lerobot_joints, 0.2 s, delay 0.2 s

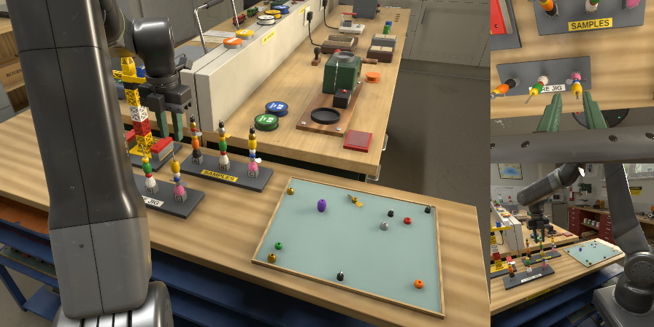R joints -47 33 80 0 67 34, 449 328 204, 0 0 -100, 23 -97 0, 29. Torso joints 462. Base. Camera -19 -256 624, 64 50 -58, 60 -80 -3
{"j1.pos": -47.4, "j2.pos": 32.5, "j3.pos": 79.9, "j4.pos": 0.2, "j5.pos": 67.4, "j6.pos": 33.8, "grip.pos": 26, "t1.pos": 461.7, "forward.pos": 0.0, "left.pos": 0.0, "turn_left.pos": 0.0}

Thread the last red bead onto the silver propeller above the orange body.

{"j1.pos": -36.7, "j2.pos": 32.3, "j3.pos": 84.4, "j4.pos": 0.0, "j5.pos": 63.1, "j6.pos": 23.2, "grip.pos": 26, "t1.pos": 461.7, "forward.pos": 0.0, "left.pos": 0.0, "turn_left.pos": 0.0}
